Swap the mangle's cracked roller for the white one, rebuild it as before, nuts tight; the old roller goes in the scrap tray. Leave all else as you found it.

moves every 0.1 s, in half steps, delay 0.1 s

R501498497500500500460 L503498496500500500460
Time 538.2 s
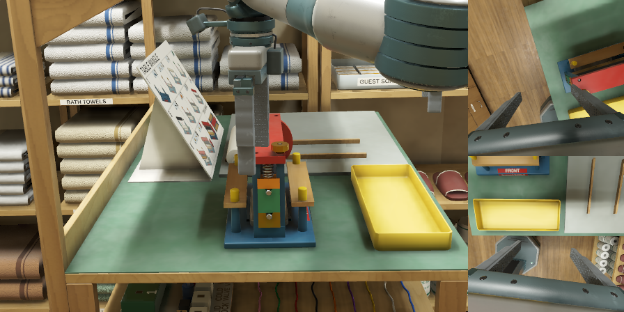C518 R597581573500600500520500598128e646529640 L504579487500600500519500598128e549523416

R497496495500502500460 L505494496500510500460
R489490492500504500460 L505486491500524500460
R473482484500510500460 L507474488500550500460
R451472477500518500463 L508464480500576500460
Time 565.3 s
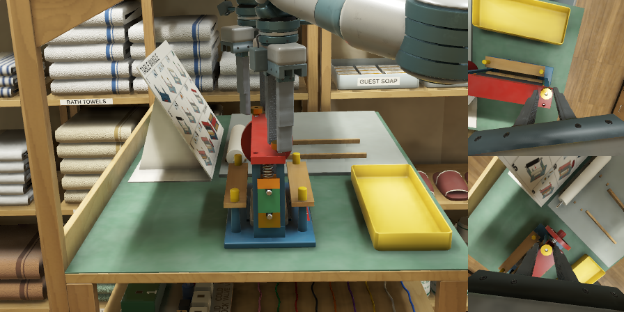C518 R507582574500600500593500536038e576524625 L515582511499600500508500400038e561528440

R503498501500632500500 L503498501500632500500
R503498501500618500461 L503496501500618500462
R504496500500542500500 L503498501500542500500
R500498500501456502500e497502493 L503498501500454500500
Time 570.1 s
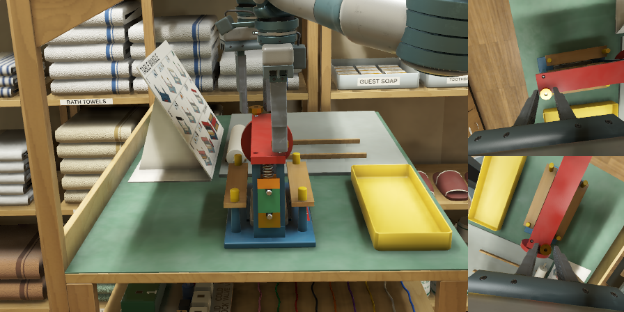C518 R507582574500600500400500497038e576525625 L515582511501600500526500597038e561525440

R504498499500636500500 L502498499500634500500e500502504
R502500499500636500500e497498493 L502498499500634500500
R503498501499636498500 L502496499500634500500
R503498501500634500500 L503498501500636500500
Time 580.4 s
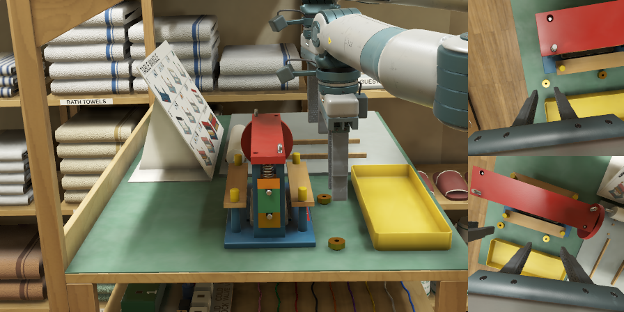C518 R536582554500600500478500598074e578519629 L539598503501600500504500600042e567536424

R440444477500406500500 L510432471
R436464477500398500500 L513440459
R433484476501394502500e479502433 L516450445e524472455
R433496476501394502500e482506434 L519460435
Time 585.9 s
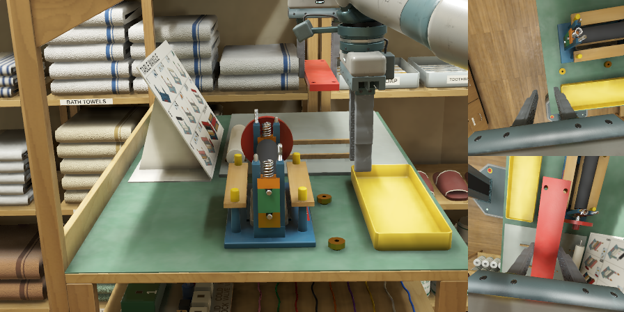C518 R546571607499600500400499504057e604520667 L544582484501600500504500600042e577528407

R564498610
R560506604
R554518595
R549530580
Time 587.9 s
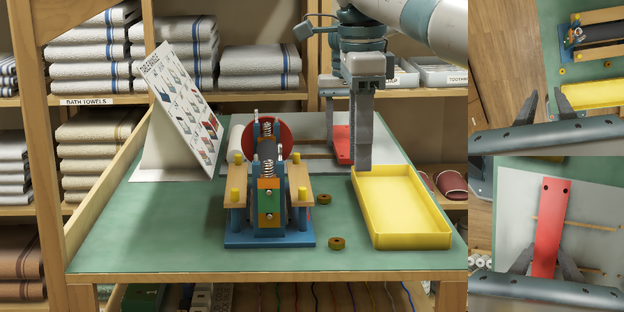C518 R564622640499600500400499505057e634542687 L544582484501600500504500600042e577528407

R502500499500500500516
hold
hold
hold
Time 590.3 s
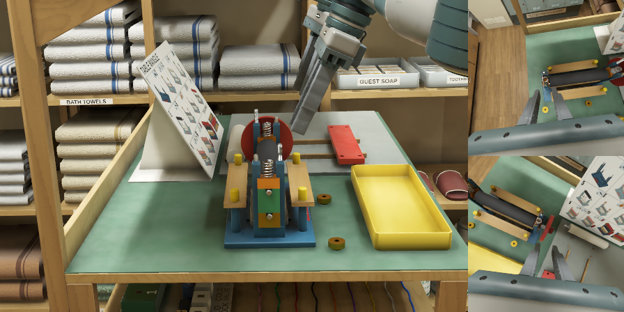C518 R529575581463593502487492599030e592524654 L522574511458591501504500600031e566523427

R467494440484538514500
R484498470490520508500
R497498491
hold
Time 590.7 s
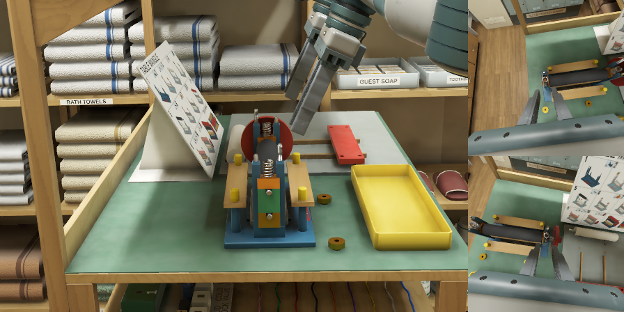C518 R525574573458591503504499600030e587525648 L522574511458591502504500600031e566523427

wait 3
R502498499
L502500499
hold
hold
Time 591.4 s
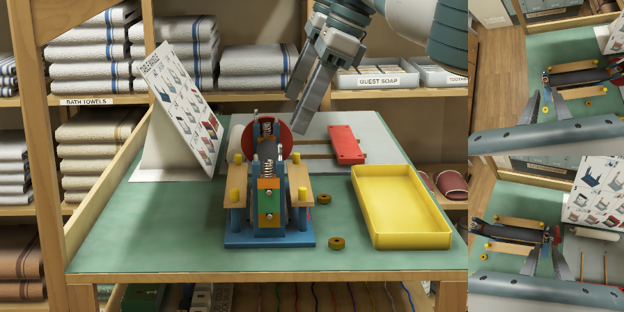C518 R525574573458591502504500600030e588525649 L522574511458591502504500600031e566523427

L502498499
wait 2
R498506501 L497506499
R494518500 L492518501
R483538500 L483538500
R475556501 L475556501
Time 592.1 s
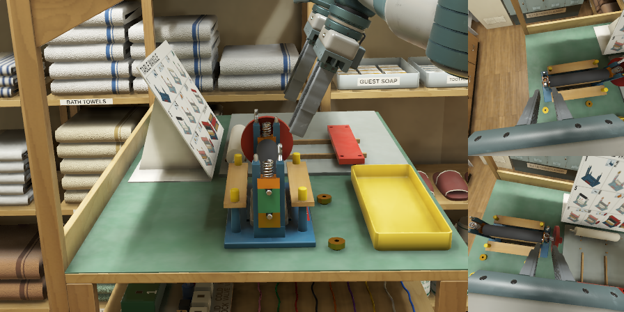C518 R524576573458591502504499600030e587527648 L521576511458591502504500600031e566525427

R470570500e493538494 L470570500
R468574501499500503500 L468572501
R470566500 L473566502
R477556500 L477554502
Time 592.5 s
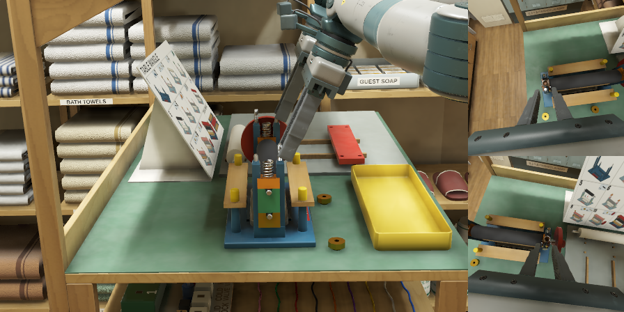C518 R518589574458591502504500600030e586534647 L516589511458591501504500600031e565533428

R483538500 L484538502
R491522499 L492522501
L496508500
R500502500 L500502500
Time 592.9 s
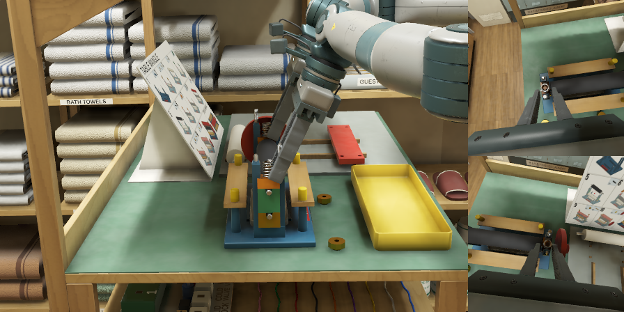C518 R515596574458591502504500600030e586538646 L512596511458591501504500600031e565536429

hold
hold
hold
R502498499500500500470 L502498499500500500469
hold
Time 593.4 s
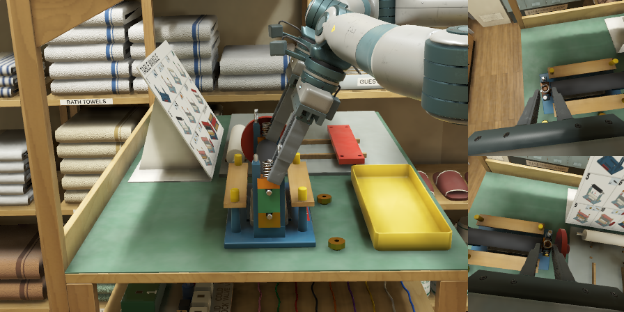C518 R515596574457591502504500600030e586538646 L512596511458591502504500600022e565536429

hold
hold
hold
hold
hold
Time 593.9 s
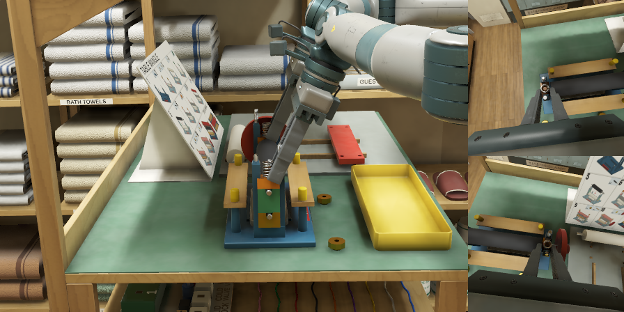C518 R515596574458591502504500600021e586538646 L512596511458591502504500600022e565536429

hold
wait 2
R502484499 L503484501e498488501
R502464499 L503464501
R502438499 L503436501
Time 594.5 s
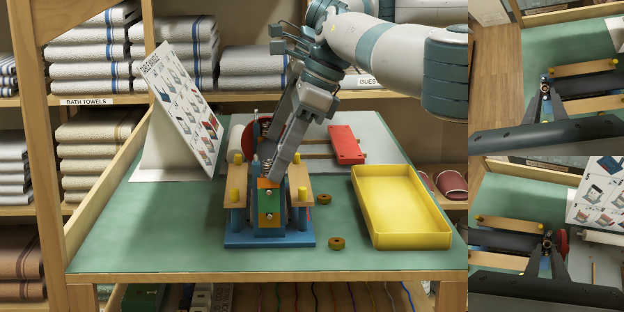C518 R515594574458591502504500600021e586537646 L512594511458591502504500600022e565535429

R504418499 L504418499
R504406499e497446493 L504406499
R504404499 L504404499
R508408499 L509408501e502448506
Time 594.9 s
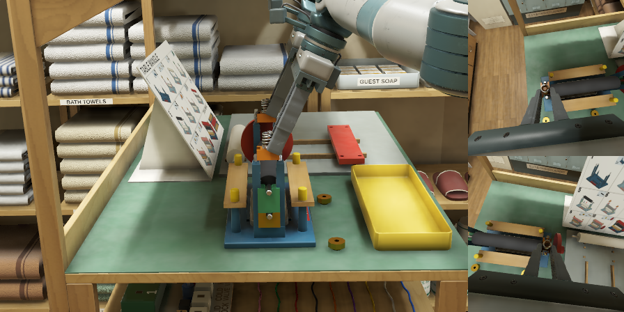C518 R515579573457590502504500600021e585528646 L512579511458591502504500600022e565526429

R519418499 L519420506e502452510
R548442497 L550444514e502464506
R580470496 L581470523
R604494493 L606494527
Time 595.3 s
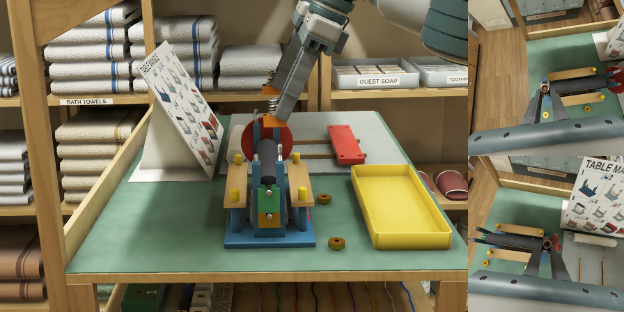C518 R522568573457590502504500600021e587521647 L520568513457590502504500600022e566519430

R612514492 L613512528
R602536492 L601534524
R581556493 L582554521
R554580495e504540511 L554578514e490538512
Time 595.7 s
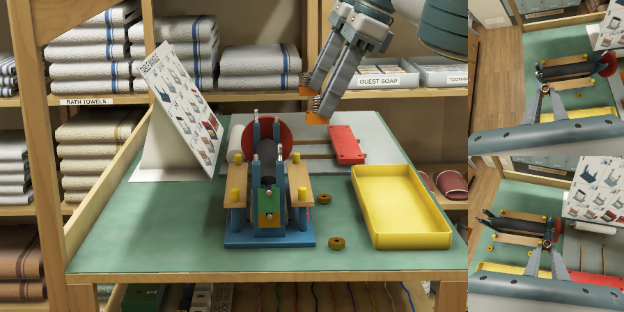C518 R540573572457590502504500600021e590524652 L537572517457590501504500600022e564521432

R533596496 L535596508
R518610497 L517608505
R508616499 L509614501
R504618499 L504618499
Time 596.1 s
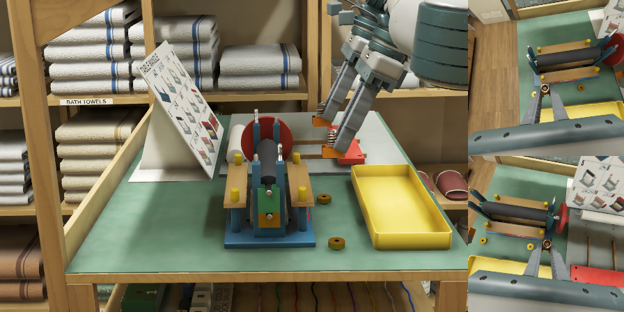C518 R544591571458591502504500600021e590535653 L541591519458591501504500600022e563531434

R502618499 L504620499
R504618499e506572500 L502620499e504578499
R504614499 L504616499e506574500
R504594499 L502596499e506560500
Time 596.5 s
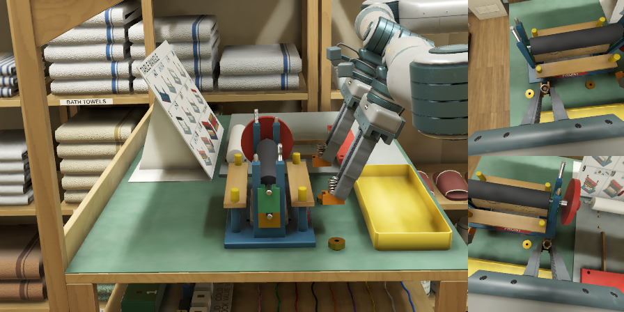C518 R543613571458591502504500600021e591548652 L541612519458591501504500600022e563545434

R503570501 L504570499e506548500
R503542501 L502542499e504530500
R502522499 L502524499e503516501
hold
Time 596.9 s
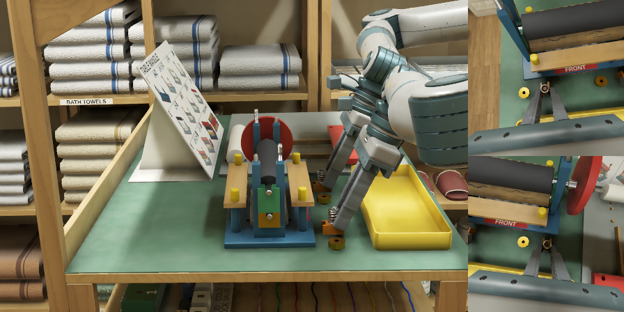C518 R544623571458591502504500600021e592554652 L541623519458591501504500600022e564552434

hold
R502500499
hold
hold
L502498499
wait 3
R502500499500500500512 L502498499500500500512
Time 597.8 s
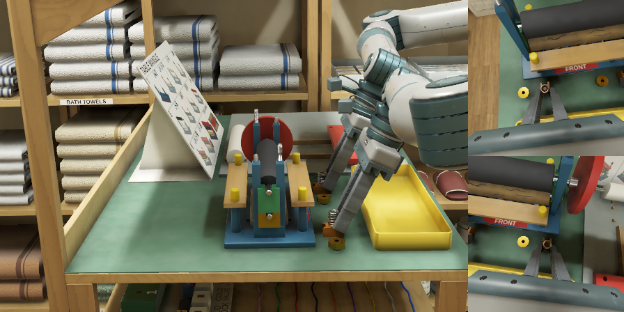C518 R544623571457590502504500600021e592554652 L541623519458591501504500600022e564552434

hold
hold
hold
R504494500 L502496499
R506484500 L504490500
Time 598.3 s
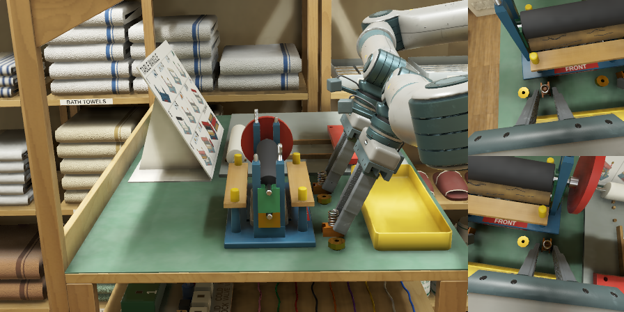C518 R544623571458591502504500600033e592554652 L541623519458591501504500600034e564552434

R511466500 L509480501
R517442500 L515462501
R522418501 L519444499
R523400498e494436507 L521428499
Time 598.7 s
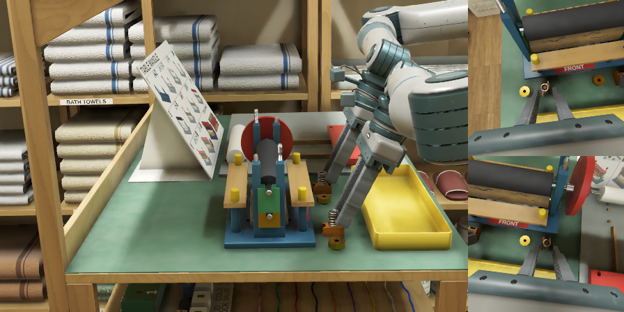C518 R546615571457590501504500600033e592550653 L543617519458591502504500600034e564549434

R516388498502498499500e491426499 L520418497
R506384493505492496500 L515410499
R494388489508482493522 L511408496e497440497
R477396483513468489500 L507410491499500496500e499438492
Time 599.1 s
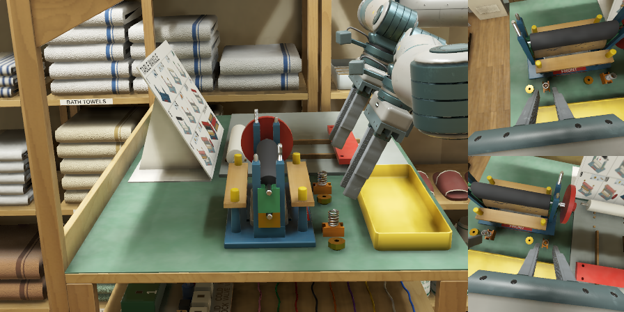C518 R547595570459591501499498600042e590536653 L546602518457590502504500600034e563539434

R461408474520452484500 L505416479499500492500
R444420463525434480500 L502426465500500487500
R431434457528418477500 L499440447499500481500
R423448454526408473500 L497456429499500475500
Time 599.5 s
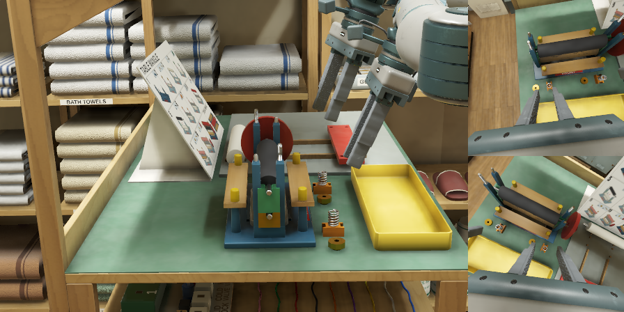C518 R538580565469595501463487592055e585524645 L546589513464593501504500600034e565530428

R422460452524404474500 L497470416500500470500
R422474452518404474500 L496478408498500467500
R423486454514404475500 L494482404498500467500
R424498456511406477500 L496484408498500467500
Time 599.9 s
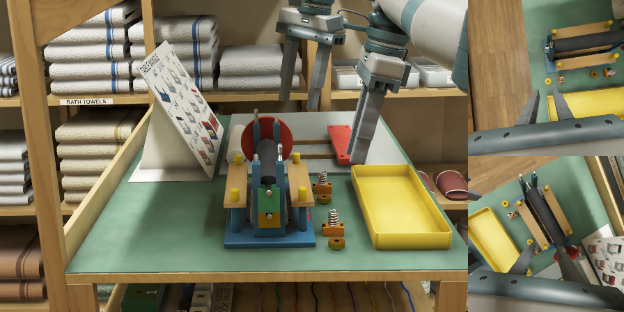C518 R524575557487599500416489553055e578520628 L545584497483598501504500600034e572528414

R429504458507410478500 L497488416499500468500
R443504468504428483500 L498490437498500477500e522494468
R462504478502448489500 L499492458498500484500e513494482
R481502490501472497500 L501494480
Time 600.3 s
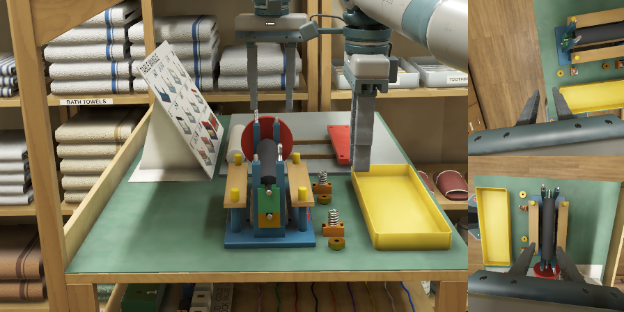C518 R513575550500600499400500509055e572521611 L544583484498600501504499600034e577528407

hold
hold
L503498501
R501498502500500500500
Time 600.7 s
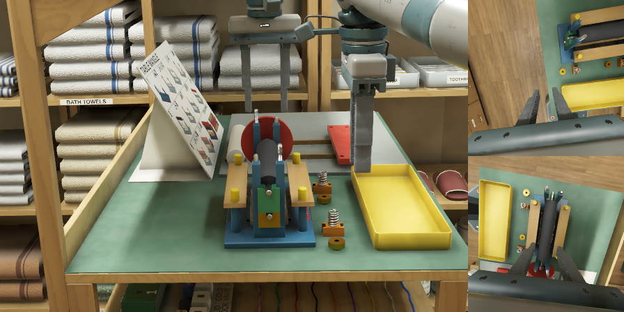C518 R512576549500600500400500504055e572521609 L544582484500600500504500600034e578528407

hold
hold
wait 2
L503498503
L502498506
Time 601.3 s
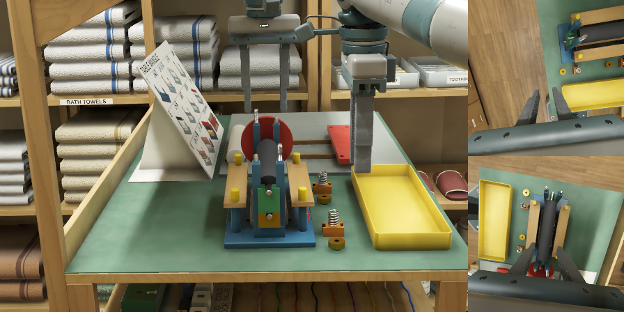C518 R512576549500600500400500504055e572521609 L544583483500600500504500600034e578528407

hold
hold
L503496501
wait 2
R503506503 L503498501
